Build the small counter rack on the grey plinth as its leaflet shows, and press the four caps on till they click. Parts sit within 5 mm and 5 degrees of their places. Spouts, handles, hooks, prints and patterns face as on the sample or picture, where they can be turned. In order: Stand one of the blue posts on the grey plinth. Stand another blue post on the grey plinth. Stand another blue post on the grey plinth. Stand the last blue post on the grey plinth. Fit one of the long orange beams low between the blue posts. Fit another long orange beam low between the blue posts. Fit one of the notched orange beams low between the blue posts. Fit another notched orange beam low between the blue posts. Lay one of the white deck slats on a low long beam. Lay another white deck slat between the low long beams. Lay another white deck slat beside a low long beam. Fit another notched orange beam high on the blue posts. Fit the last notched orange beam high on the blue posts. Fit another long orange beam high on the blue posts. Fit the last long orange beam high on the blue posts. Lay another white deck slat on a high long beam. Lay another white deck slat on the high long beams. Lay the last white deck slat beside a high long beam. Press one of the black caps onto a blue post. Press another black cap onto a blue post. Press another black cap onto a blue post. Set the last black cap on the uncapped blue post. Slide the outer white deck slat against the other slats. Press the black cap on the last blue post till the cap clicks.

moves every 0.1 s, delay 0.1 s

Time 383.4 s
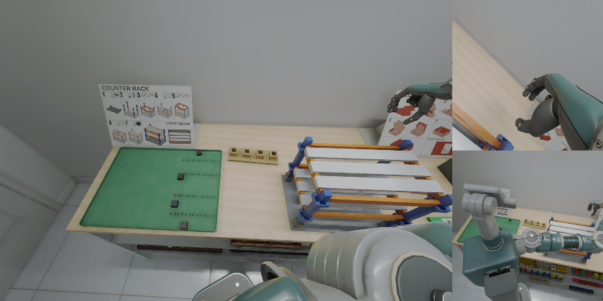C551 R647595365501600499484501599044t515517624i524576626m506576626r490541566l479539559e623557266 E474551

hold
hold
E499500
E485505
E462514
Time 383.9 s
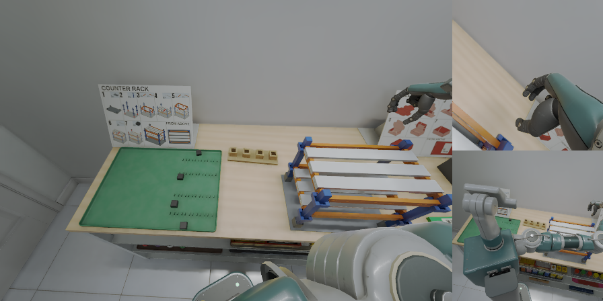C551 R646595366501600499483501598044t515517624i524576626m506576626r490541566l479539559e623557268 E474551

E441523
E437524
E455517
hold
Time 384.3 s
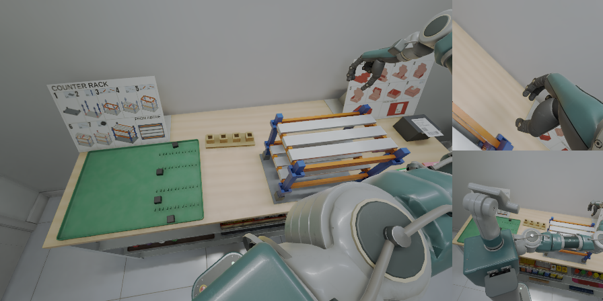C556 R615594393501600499463501593044t515517624i524576626m506576626r490541566l479539559e613556292 E462556

hold
hold
hold
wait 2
R494500495500499500500t500503500i499496500m500496500
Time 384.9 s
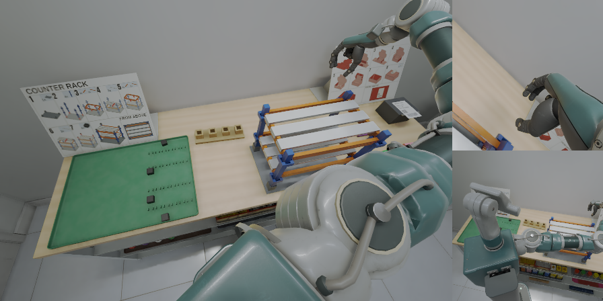C557 R606594399501600499458501591044t515517624i524576626m506576626r490541566l479539559e610555298 E459557

R487500491500497500500t500505500i499494500m500495500
R476501483500494500500t500505500i500495500m500495500
R466502476500491500500t500501500i500499500m500499500
R458504470500489500500t500504499i500497499m500497499r500500499l500501500
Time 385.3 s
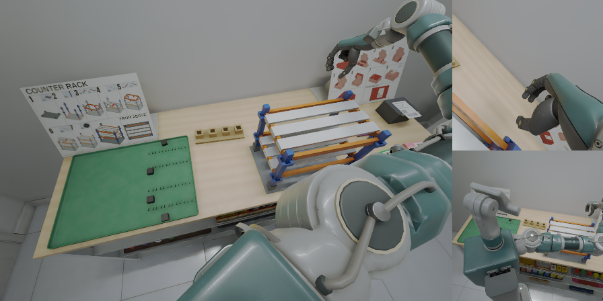C557 R600594395501600499453501588035t515521624i524570626m506571626r490541566l479539559e611556295 E459557

R454504468500488500500t500501500i500499500m500499500r500499500
R453504467500488501500t500503500i500498500m500498500e505507483
R453504467500488501500t500508499i500496500m500496499r500500498l500500498
R452505467500488501500t500501500i500501500m500501500r500501500l500500501
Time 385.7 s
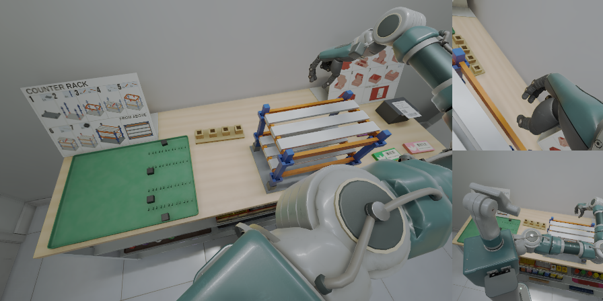C557 R580596380501600500437501578028t515526624i524568625m506568625r490540566l478539559e615558285 E459557

R452505467499487500500t500498500m500502500
R452504467499487500500r500500501e502503492
R452504467499488500500e501504495
R452504467500488501500e500502498
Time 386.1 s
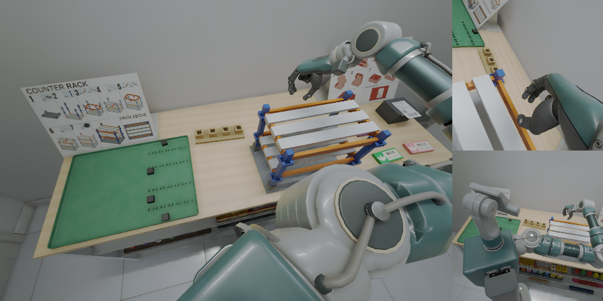C557 R561598367501600500425501566031t515524624i524570625m506570625r490540566l478539560e616558281 E459557

R452505467500487501500e500500500
R453506467499487501500e499500504
R453508467499488500500e499500506
R453513468500488500500e498500509
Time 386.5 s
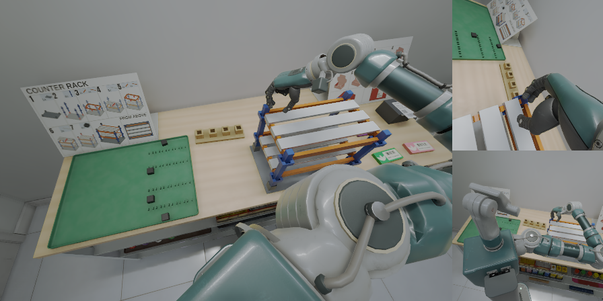C557 R542601354501600499414501551031t515524624i524570625m506570625r490540566l478539560e616558282 E459557

R454518469500488501500
R456523470499489501500
R458526470499489500500
R458528471500489500500e492496525
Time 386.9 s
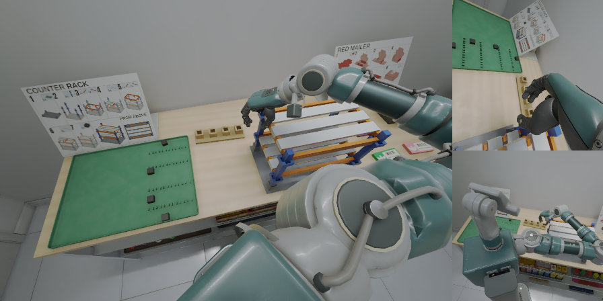C557 R525610341501600499407501537031t515524624i524570625m506570625r490540566l478539560e614556289 E459557

R458529471500489500500e489498530
R458529471500490501500e485498534
R459530471500489500500
R459530471500489500500
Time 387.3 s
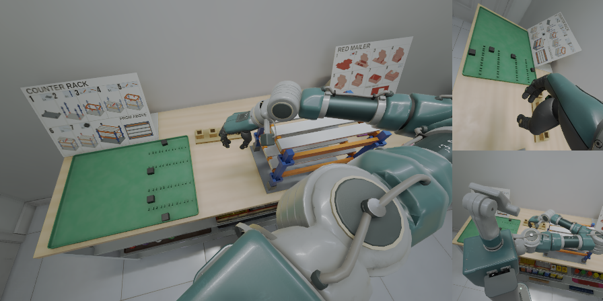C557 R510620331501600499403501525031t515524624i524570625m506570625r490540566l478539560e610555299 E459557

R459530470500489500500
R458529470500490501500
R459529470500490501500
R459530471500489500500
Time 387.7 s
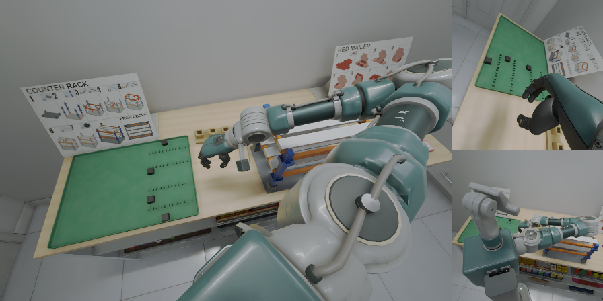C557 R494632320501600499400501510031t515524624i524570625m506570625r490540566l478539560e596553319 E459557

R459530470500489500500
R459530470500489500500e439516536
R460529469500490501500e441520528
R460528470500490501500
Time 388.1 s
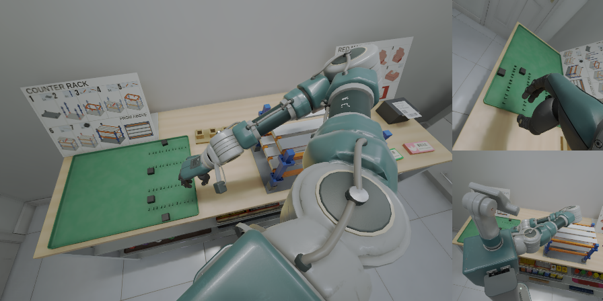C557 R478645309502600499400502494031t515524624i524570625m506570625r490540566l478539560e572557337 E459557

R460528470500490500500
R460529470500489500500
R460529470500489501500
R463527472500490501500
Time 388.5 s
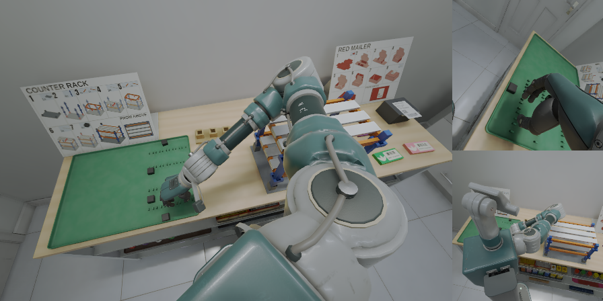C557 R460658295502600499403501477031t515524624i524570625m506570625r490540566l478539560e542571343 E459557

R468523476500492500500
R478518483500495500500
R488513490500497501500
R496506496
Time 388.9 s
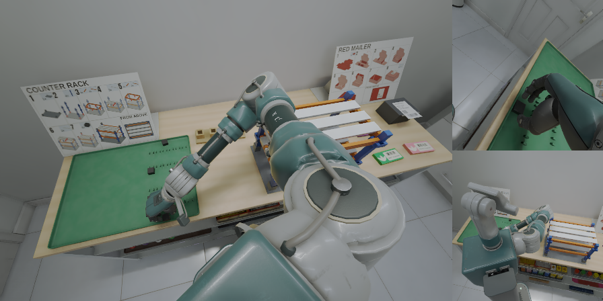C557 R451666288502600499405501469031t515524624i524570625m506570625r490540566l478539560e529578342 E459557

hold
R500500499
Re496496501
hold
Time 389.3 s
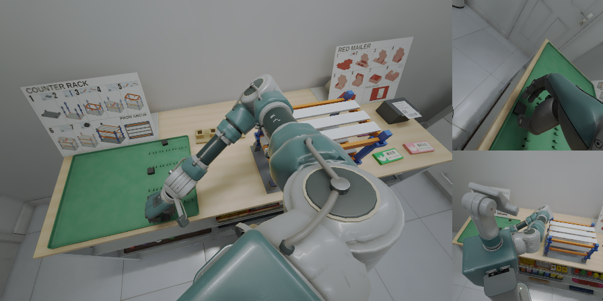C557 R450667288501600499405501469031t515524624i524570625m506570625r490540566l478539560e528578341 E459557

hold
R498503500500500499500
R496508502
R497512502
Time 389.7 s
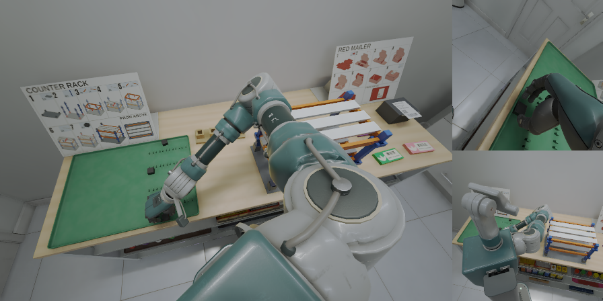C557 R450668289502600499405501469031t515524624i524570625m506570625r490540566l478539560e526577342 E459557

R499513500
R502509499
R503504499
R503502500
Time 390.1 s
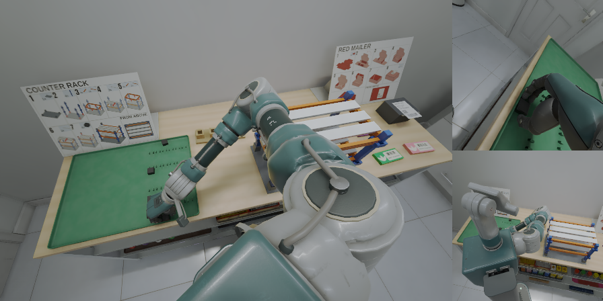C557 R450672289502600499405502469032t515524624i524570625m506570625r490540566l478539560e526580341 E459557

R502502499
R501503499
R501503499
hold
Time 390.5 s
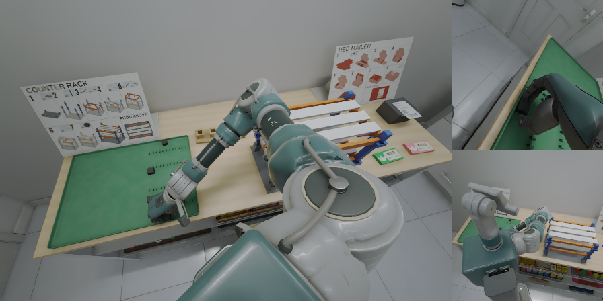C557 R451673290502600499405502469032t515524624i524570625m506570625r490540566l478539560e527580341 E459557

hold
R500501498t500502500i500497500m500498500
Rt500504500i500495500m500496500
Ri500495500m500496500
Rt500503500i500495500m500495500
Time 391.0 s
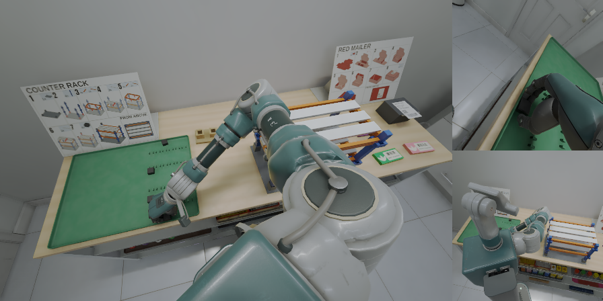C557 R451673290502600499405501469026t515526624i523568626m506568625r490540566l478539560e527581340 E459557

Rt500498500i500494500m500495500
Rt499500500i500498500m500500499
Rt501510498i500496499m500498499r500500499l501500499
Rt502520495i499493497m500495498r500500497l501500497
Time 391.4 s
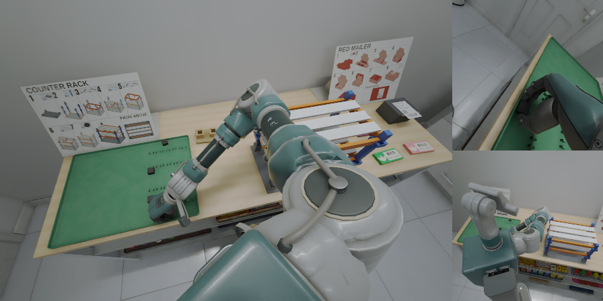C557 R451673290502600499405502469025t515525624i524565626m506565625r490540566l478539560e527581340 E459557

R500499499500499500500t502523492i499489496m500491496
R500497499t502517495i499490497m499491497r500500497l501500497
R500494499t501514496i499491497m499492497r500500497
R500488498t501513497i499492498m499493498r500500497l500500498
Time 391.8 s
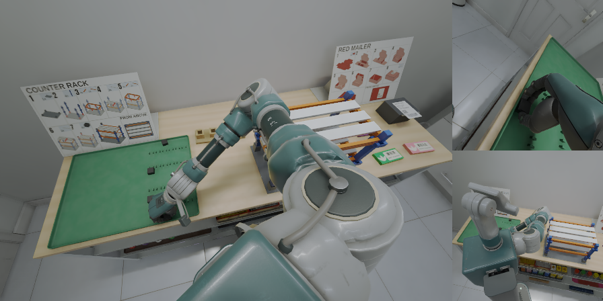C557 R451673290502600499405502468021t515529624i524565625m506565625r490540562l479539556e527580341 E459557

R500482498r500500497l500500498
R500477499r500500497l500500498
R500476499
R500483499r499501498l500501498
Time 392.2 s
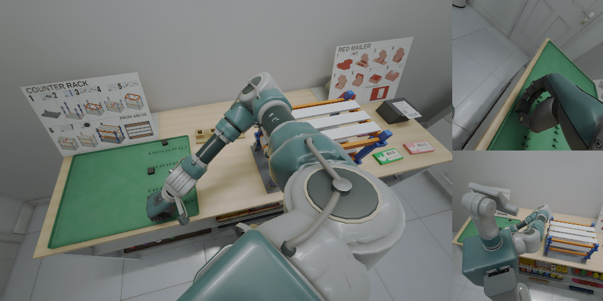C557 R451667290502600499405501468022t515528624i524565625m506565625r491540559l479540554e527576342 E459557

hold
hold
Rt502514496r500501499l500501499
hold
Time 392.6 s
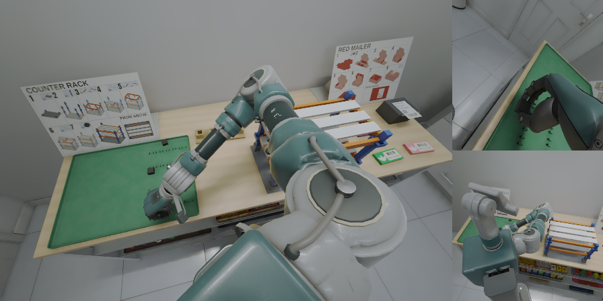C557 R451662290502600499405501468022t515528624i524565625m506565625r490541557l478541552e528573343 E459557

hold
R505496501500502500500t501514496r500501499
R512492505500503500500
R523485512500506500500
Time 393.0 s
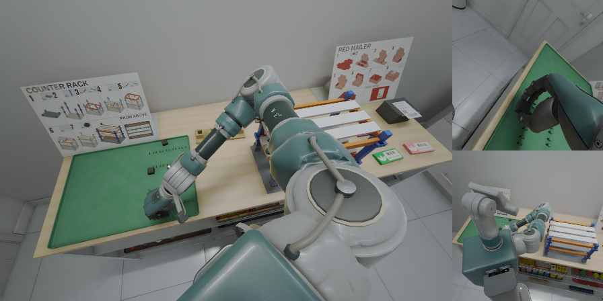C557 R451662290502600499405501469022t515528624i524565626m506565625r490542556l478541552e529573343 E459557

R533478517500509500500
R540473521500511500500
R544471522501512500500t501515495m500493497r500501500e560474494
R544470523501513499500t502517495i498491497m500492497e562473488
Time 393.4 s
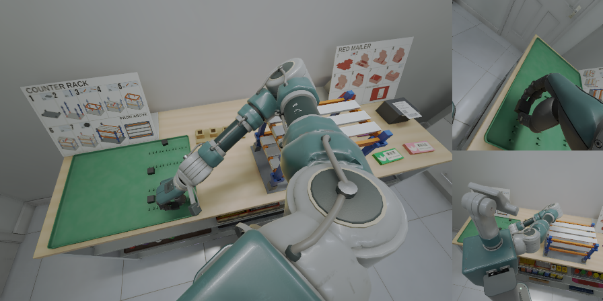C557 R463654297501600498402501480022t515528624i524565626m506565625r490542556l478541551e547568344 E459557

R544470524500513499500t502519494i498489497m500491497e566472481
R545470525500512499500t502520493m500491496
R545470524501512500500
R544470523501513500500i499489496
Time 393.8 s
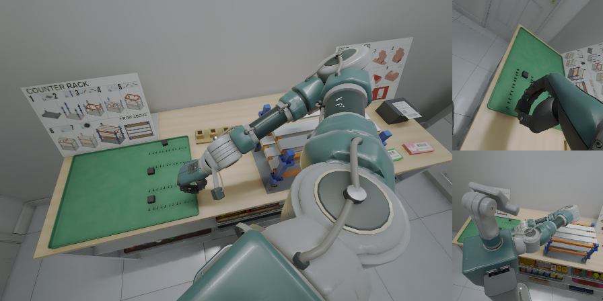C557 R484640308501600499400501500021t515529624i523565626m506565625r490543556l478541551e580555333 E459557

R545470523500513499500
R545470524500512499500
R545470524501512500500
R545470524501513500500
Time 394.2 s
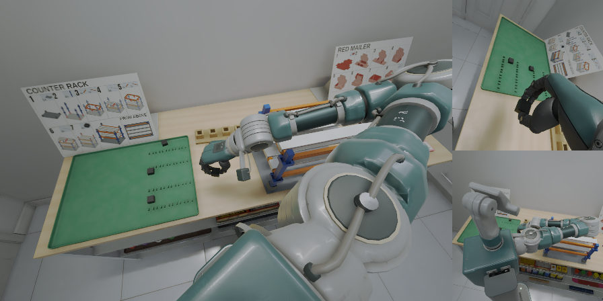C557 R499630317501600498401501516021t515529624i524565625m507565625r490543556l478541551e599553316 E459557

R545469524500513499500
R544469524500513499500
R544470524500512499500
R544471524500512499500
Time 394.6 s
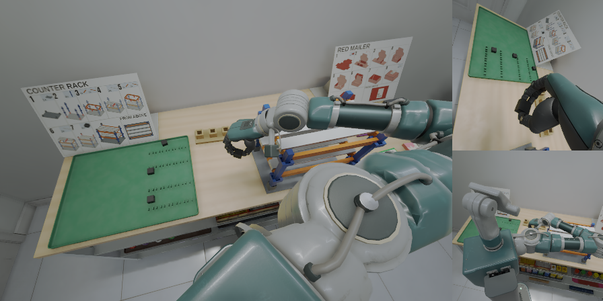C557 R519615329501600499406501535021t515529624i524565625m507565625r490543556l478541551e615552286 E459557

R542472523500512499500e509502463
R537479520500511500500e505505471
R533486519500510500500e503505479
R537492521500511499500t501517495i499491497m499492497l500500499
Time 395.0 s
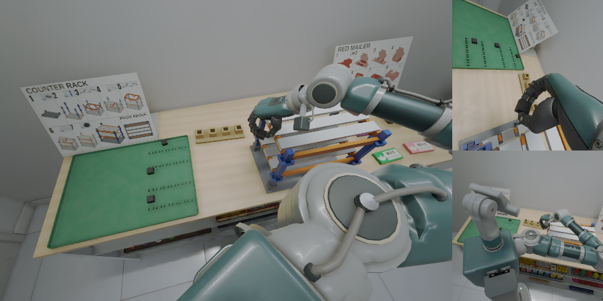C557 R536605338500600499413501550021t515529624i524565625m507565625r490543556l478541551e618553273 E459557

R543495525500513499500t501513497i499493498m499494498
R548496527500514499500
R551496528501514499500t501514496m500494498e501502488
R551497529501514499500e501505492
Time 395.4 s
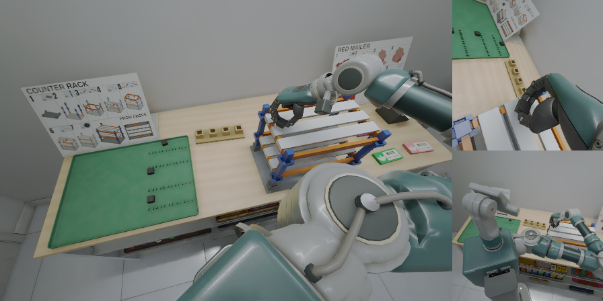C557 R551603347501600498422502562022t515528624i524565625m506565625r490543556l478541551e618552268 E459557

R551497529500515500500t501515496i499492498e500503499
R550496529500515500500t501518495i499491498m500492497e500501502
R550496529500515499500t501514496i499493498m500494498e500500505
R550496529501514499500t501515496i499492498e499501511
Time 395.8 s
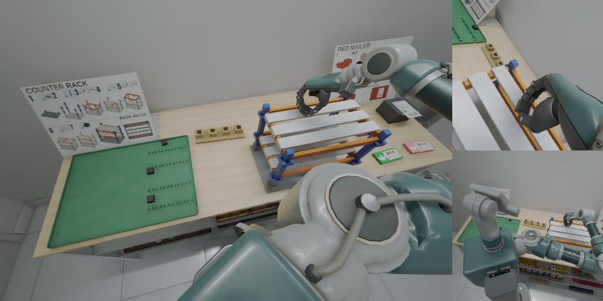C557 R575602360500600499438501579022t515528624i524565625m506565625r490543556l478541551e618553267 E459557

R550497529500514499500t502517495i499491497m499492497e499501514
R551497528500515499500t502519494i499490497m499491496
R550496528500515499500t502521493i499489497
R550496528501514499500
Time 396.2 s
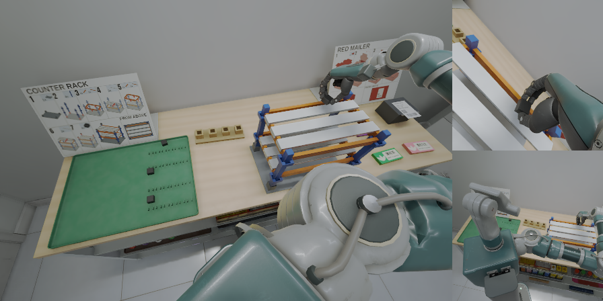C557 R594601371501600498453502588021t515528624i524565625m506565625r490543556l478541551e618553271 E459557

R548497528501514499500
R542498524500512499500
R532499519500510499500
R519504511501506499500
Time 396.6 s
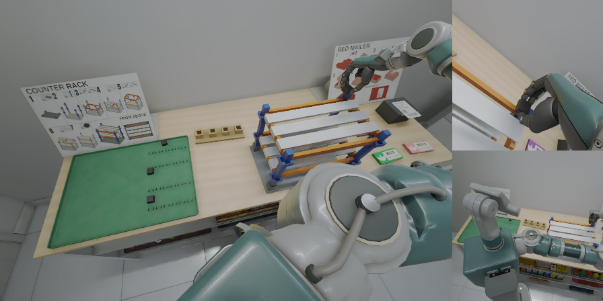C557 R614600382501600498471502596021t515529624i524565625m506565625r490543556l478541551e616552279 E459557

R508508505501503499500
R502506501t501513496i498492498m500494498
hold
hold
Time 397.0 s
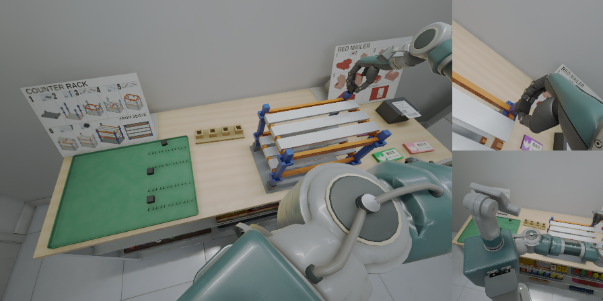C557 R619602385501600499477502597021t515529624i524565625m506565625r490543556l478541551e616552282 E459557

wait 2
R498500499
hold
R498500500
R498499500
hold
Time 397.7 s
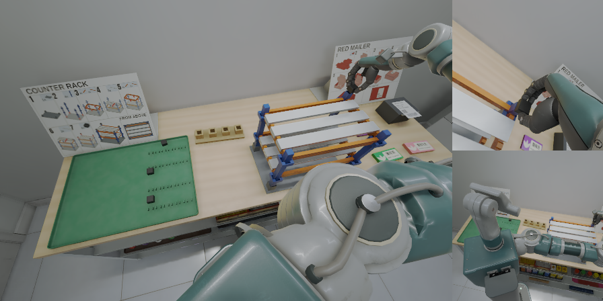C557 R619602386501600499477502597022t515528624i523565626m506565625r490543556l478541551e616552282 E459557

R498499499
hold
R498501499500500501500
R497503500501500502500
R497505500
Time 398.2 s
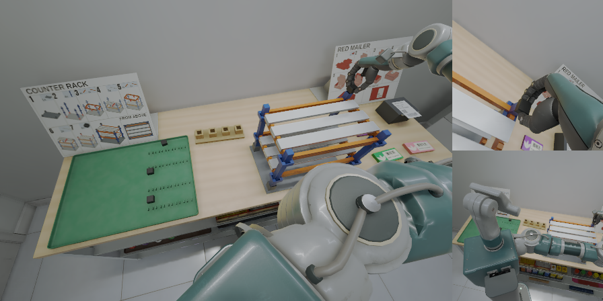C557 R619603385500600499477501597022t515528624i523565626m506565625r490543556l478541551e616552282 E459557

R498505499
R499505499
R499505499
R499504499
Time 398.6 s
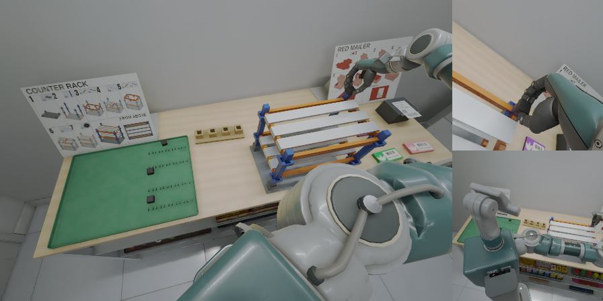C557 R619605386500600500477500597022t515528624i523565626m506565625r490543556l478541551e616554282 E459557

R498503499
hold
hold
R499500500
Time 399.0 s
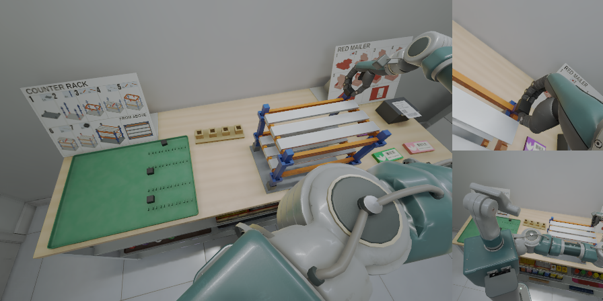C557 R619606386499600499477500597022t515528624i523565626m506565625r490543556l478541551e616554282 E459557

hold
hold
R498503499t502517495i499491497m500493497
R498507499t503524492i499487496m500489496
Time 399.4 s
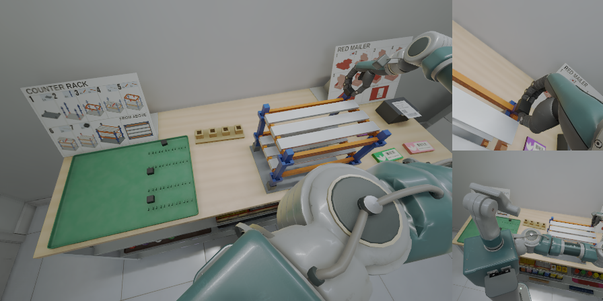C557 R619606386499600500477500597022t515528624i523565626m506565625r490543556l478541551e616554282 E459557

R498510499t503527490i498486495m499488495
R499512499t504531488i498484495m499486495
R499515500t504534486i498483494m499485494
R500518500t504535484i498482493m499484493
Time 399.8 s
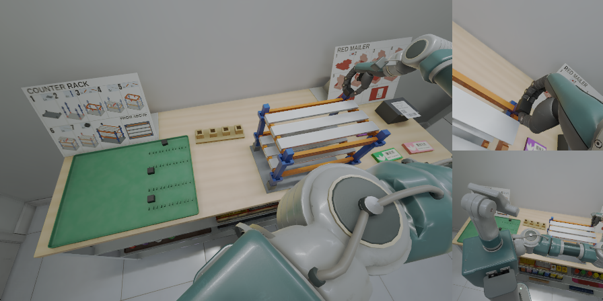C557 R619607387499600501477499597020t515529623i523564625m506565624r490543556l478541551e616554283 E459557

hold
hold
Rt505534485
hold
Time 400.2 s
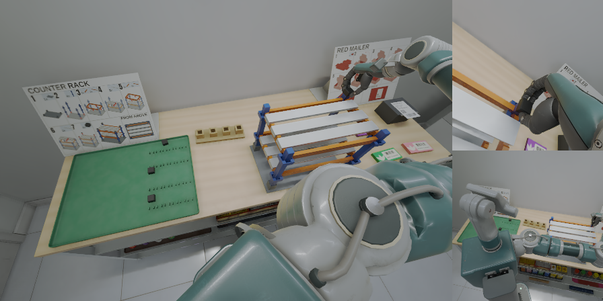C556 R619608388499600501477499597020t514529623i523564625m505564623r490543556l478541551e616555285 E459557

hold
R499510498
R499505498
R499501499
R499498498t503527490i498486496m500488496
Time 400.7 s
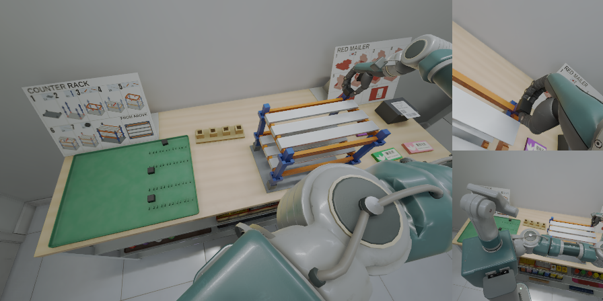C557 R619607387499600500477500597020t514529623i523564625m505564624r490543556l478541551e616554284 E459557

R498498497t501510498i499495499m500496499
Rt500499500i500500499m500500499
Rt500499500i500501500m500501500
R498499499t500499500i500502500m500502500
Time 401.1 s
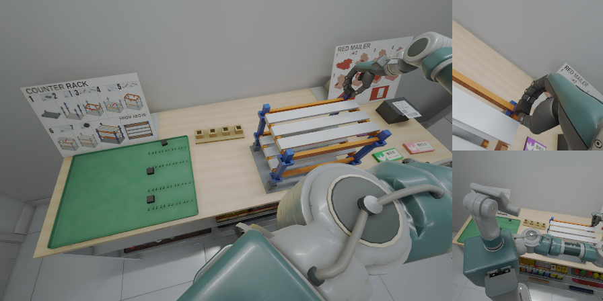C557 R619607386500600499477500597024t514527624i523565625m506566624r490543556l478541551e616554282 E459557

Rt500499500i500502500m500502500
Rt500494500i500506500m500506500r500499501l500499501
Ri500506500m500507500r500500503l501497503
Rm500504501r500499504l500499504
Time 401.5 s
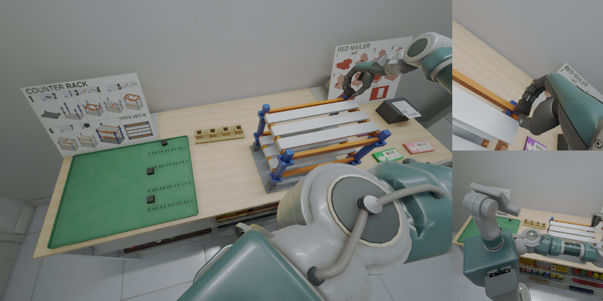C557 R619607386500600499477500597035t514522624i523571625m506572624r490542557l478540552e616554282 E459557

Rt501498501m501501501r500497505l501499503
R498499499m501500501r500497504l501500505
R498493499r500498503
R497487499500499500500r500500502l500500503
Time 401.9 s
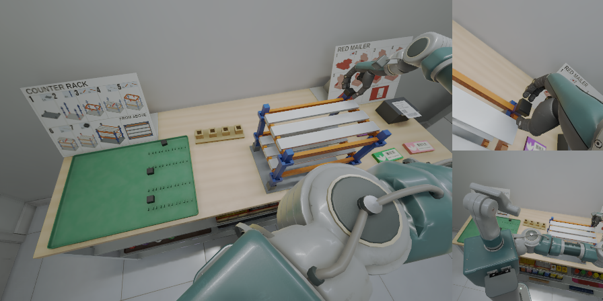C557 R619606386500600499477500597038t515520624i523573625m506573625r490539563l479539557e616554282 E459557

R492480498500498500500r500500502l500500502
R484477496500496500500
R470484493500491500500r500501501e500502499
R457494490499486500500r500501501
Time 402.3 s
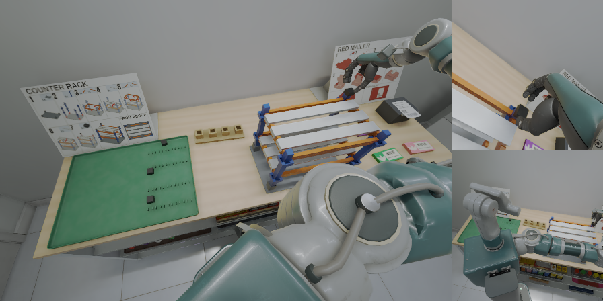C557 R615599385500600500473500596038t515520625i523573625m507573626r490539565l479539559e616552281 E459557

R447500488499484500500
R443501488500483500500
R442501487500482500500
R442501487500482500500
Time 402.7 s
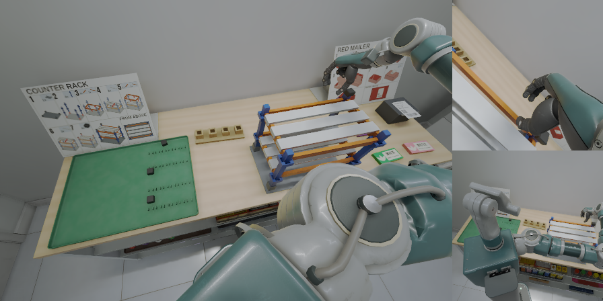C557 R594599380500600499451501587038t515520625i523573625m507573626r490540566l479539559e616553280 E459557

R442501487499482500500
R442502487499482501500e497505512
R443502486499482501500
R444501484500483500500
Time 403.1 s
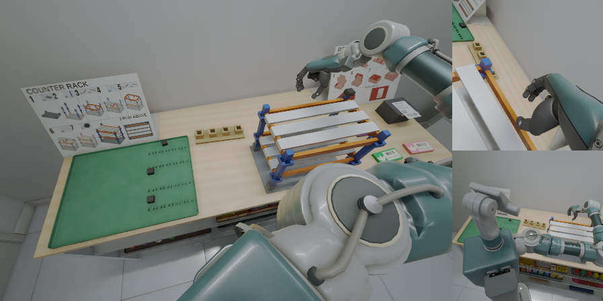C557 R568600374500600498429501570038t515520625i523573625m507573626r490540566l479539559e615554284 E459557

R444501482500483500500
R444501480500482500500
R444502480500482500500e493501521
R445502480500482500500e491502524
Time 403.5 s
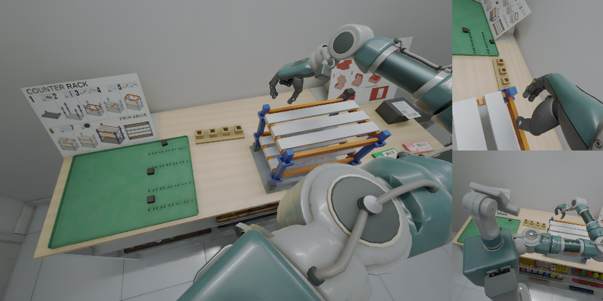C557 R549600367501600498415502553038t515520625i523573625m507573626r490540566l479539559e614553288 E459557

R445505481500483501500e490502525
R446510481500483501500
R448518481500484500500
R451524480500486500500
